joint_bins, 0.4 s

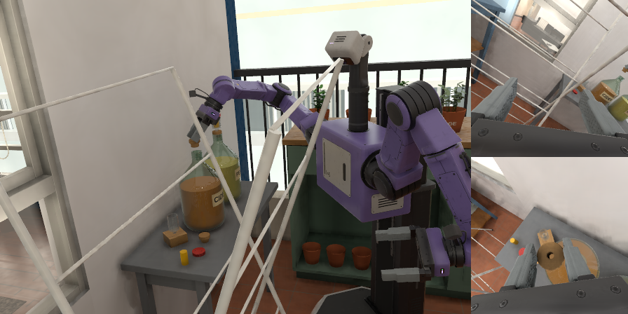R joints 157 65 49 109 78 79 8, 550 -298 377, 64 10 -76, 16 -99 0, 41. L joints 164 25 -89 130 120 -137 90, 246 470 254, 89 -45 -12, -37 -84 39, 94. Torso joints 528. Base. Camera 713 1194 780, -20 -93 -32, -97 23 -9

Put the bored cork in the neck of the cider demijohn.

106 180 166 151 97 165 94 84 128 129 128 127 128 128 128 255 128 128 128 128
